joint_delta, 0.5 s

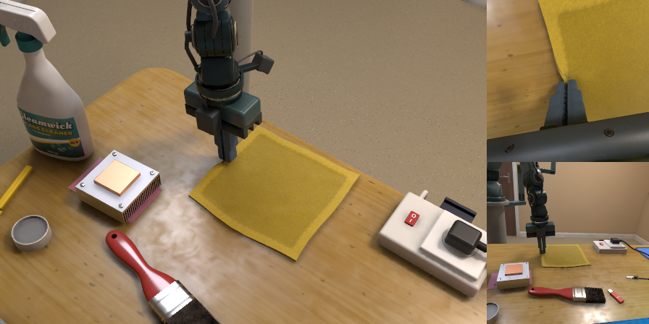R joints 9 50 108 -5 18 35, 450 -52 774, 6 7 -100, 68 73 9, 2. Camera 1038 -122 1423, -65 11 -75, 14 99 2

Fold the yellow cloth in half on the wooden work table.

R383510339592713570498
